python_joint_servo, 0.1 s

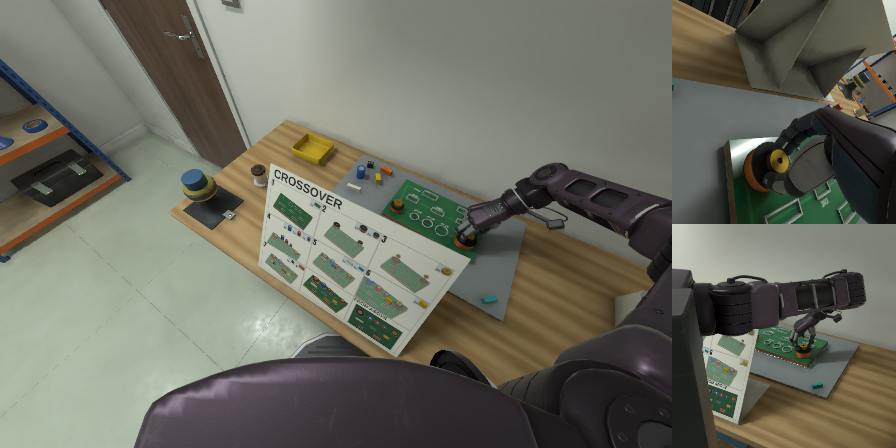R joints 79 67 -107 69 135 -73 -113, 421 -365 72, 0 1 -100, -16 99 1, 30, tips 13 18 104, 20 61 105, 5 60 105, -8 33 55, -18 33 50. Torso joints 694. Base. Camera 121 -4 601, 54 0 -84, 0 -100 0
arm.servo_j([1.373, 1.163, -1.867, 1.201, 2.353, -1.272, -1.972])
arm.gripper.move(0.030)
arm.move_thumb(0.013, 0.018, 0.104)
arm.move_index(0.020, 0.061, 0.105)
arm.move_middle(0.005, 0.060, 0.105)
arm.move_ring(-0.008, 0.033, 0.055)
arm.move_little(-0.018, 0.033, 0.050)
torso.move(0.694)
base.move(0.000, 0.000, 0.000)

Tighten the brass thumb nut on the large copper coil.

arm.servo_j([1.374, 1.143, -1.867, 1.178, 2.339, -1.304, -2.001])
arm.move_index(0.020, 0.060, 0.105)
arm.move_ring(-0.008, 0.034, 0.054)
arm.move_little(-0.018, 0.033, 0.049)
